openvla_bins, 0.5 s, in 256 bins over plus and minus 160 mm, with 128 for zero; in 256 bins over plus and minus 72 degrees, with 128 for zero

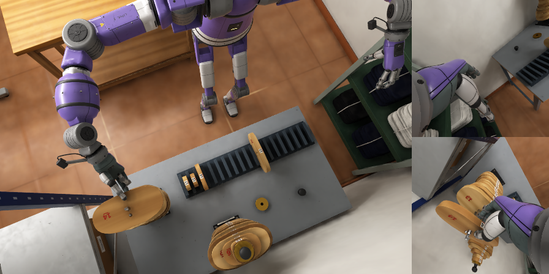R -249 183 792, 61 77 -19, -1 25 97, 19, tips 14 30 125, 25 64 125, 7 65 126, -10 43 56. L 611 -237 945, 0 23 97, -28 -93 23, 96, tips 15 12 123, 21 -106 124, 4 -106 125, -13 -107 122. Base. Camera 1187, 0 -23 -97

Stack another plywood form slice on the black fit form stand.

128 132 143 128 128 128 110 129 123 128 127 137 128 127 136 127 128 126 135 128 128 128 128 128 128 255 128 128 128 128 128 128 128 128 128 128 128 128 128 128 128
